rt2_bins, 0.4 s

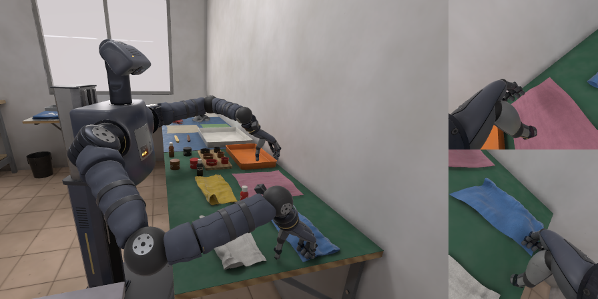R 628 -256 20, -11 0 -99, 89 44 -9, 70, tips 15 5 125, 21 89 125, 4 90 125, -13 89 122, -28 91 109. L 606 183 146, 6 -2 -100, -97 -23 -5, 75, tips 15 -1 125, 21 -92 125, 4 -92 125, -13 -92 122, -28 -93 108. Base. Camera 449 -821 522, -4 94 -33, 100 5 3

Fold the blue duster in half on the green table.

0 128 129 140 128 128 128 64 128 128 128 128 128 128 128 128 128 128 128 128 128 128 128 128 134 127 128 128 128 55 128 128 128 128 128 128 128 128 128 128 128 128 128 128 128 128 128 128
